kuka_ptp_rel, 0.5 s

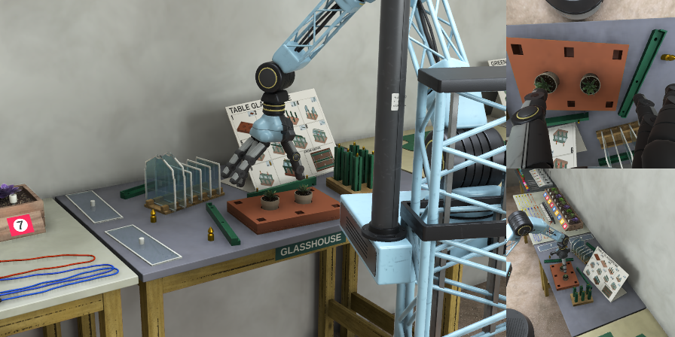R joints -5 33 34 112 -23 41 -56, 571 325 121, -1 4 -100, -31 95 4, 152, tips 0 -91 177, 30 124 157, 0 90 178, -30 122 159. Torso joints 470. Base. Camera -1418 648 792, 94 -13 -31, -14 -99 -1

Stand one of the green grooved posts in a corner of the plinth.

PTP_REL {A1 1.48, A2 -0.58, A3 0.35, A4 0.23, A5 0.39, A6 0.34, A7 -1.39}
GRIP(127.7)
SET_thumb({thumb_x 0.0, thumb_y 16.9, thumb_z -0.8})
SET_middle({middle_x 0.0, middle_y -17.3, middle_z -1.0})
